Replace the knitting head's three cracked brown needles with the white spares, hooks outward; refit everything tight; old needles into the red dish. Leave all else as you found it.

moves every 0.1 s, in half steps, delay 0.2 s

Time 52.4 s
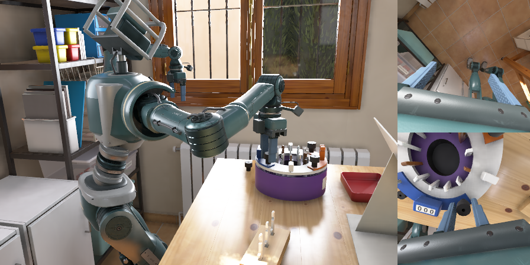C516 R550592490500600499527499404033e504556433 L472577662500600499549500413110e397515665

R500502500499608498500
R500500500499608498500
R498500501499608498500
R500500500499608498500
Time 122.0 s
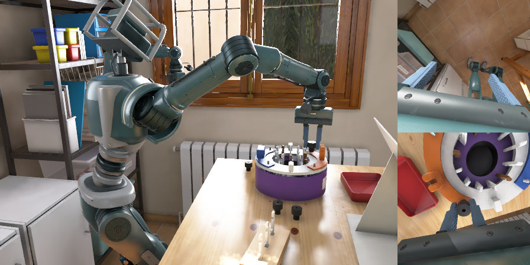C516 R589592512500600500404500529026e527516477 L472577662499600500549500413110e397517665

R500500500502390503500
R498500501500390504500
R498500501500392504500
R500500500500392504504
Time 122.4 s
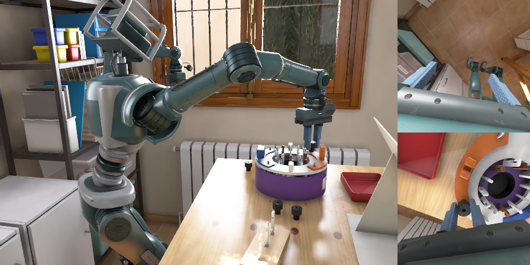C516 R589592512500600500414500449026e528520473 L472577662499600499549500413110e397517665

R499500498499392503500e507520489
R499500498499392503500
R499500498499392503500
R499500498499392503500
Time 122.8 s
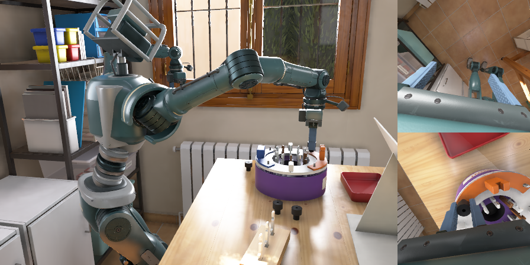C516 R590592512500600500479500402026e529524470 L472577663499600499549500413110e397517665

R499500498499392503500
R499500498501392502500e504516491
R499500498501392502500
R499500498501390502500
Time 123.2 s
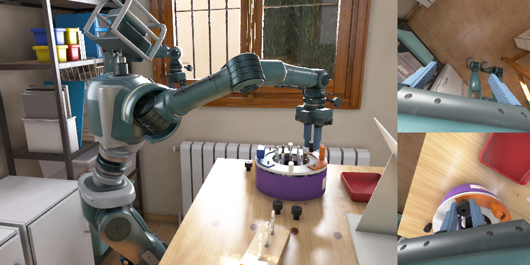C516 R589592512501600499557499418026e530526469 L472577663499600499549500413110e397517665

R499500498501390502500
R499500498500392504500e503516493
R499500498500392504500
R501500497502392503500
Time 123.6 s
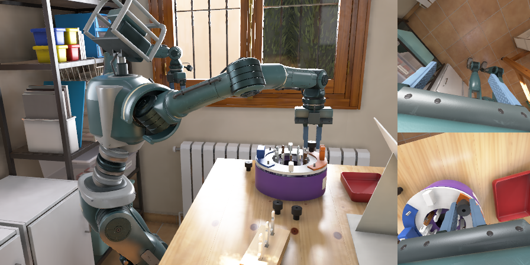C516 R589592512502600500599498487026e530529467 L472577663499600499549500413110e397517665

R501500497501392502500
R501500497499392503500
R502500499499392503500
R502500499499392503500
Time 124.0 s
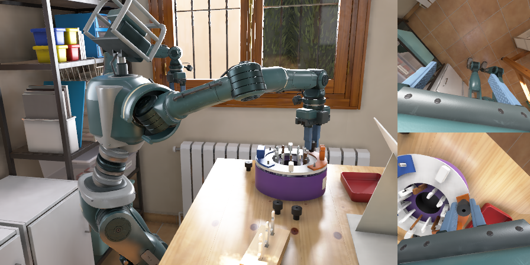C516 R589592512502600501577498564025e530532466 L472577663499600499549500413110e397517665

R502500499499392503500
R502500499500392504500
R502500499501398502500
R502500499501436502500
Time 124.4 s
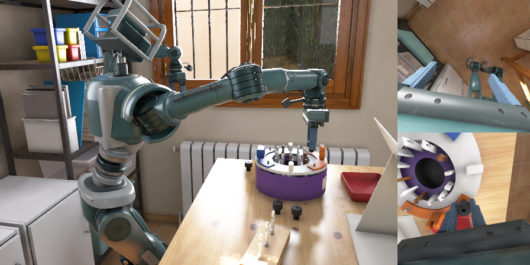C516 R589592512501600501505499600025e531533465 L472577662500600499549500413110e397517665

hold
hold
R500500500500500500500
hold
